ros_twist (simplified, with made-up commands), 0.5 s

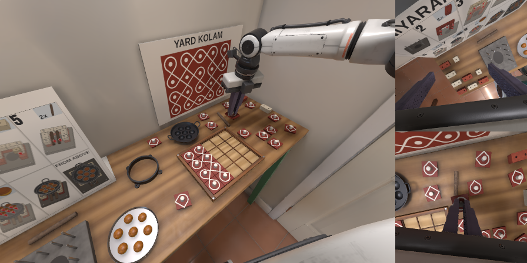R 586 -297 74, 15 0 -99, 3 -100 1, 10. L 276 430 238, 0 0 -100, 0 -100 0, 128. Base. Head -16 45. Camera 148 -22 450, 68 -19 -71, -27 -96 0

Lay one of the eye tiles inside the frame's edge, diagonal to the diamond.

right_twist: {linear: {x: -0.121, y: 0.165, z: -0.003}, angular: {x: 0.00, y: 0.00, z: 0.00}}
right_gripper: {position: 0.000}
left_twist: {linear: {x: 0.000, y: 0.000, z: 0.000}, angular: {x: 0.00, y: 0.00, z: 0.00}}
left_gripper: {position: 0.128}
cmd_vel: {linear: {x: 0.000, y: 0.000}, angular: {z: 0.000}}
head: {pan: 0.00, tilt: 0.00}
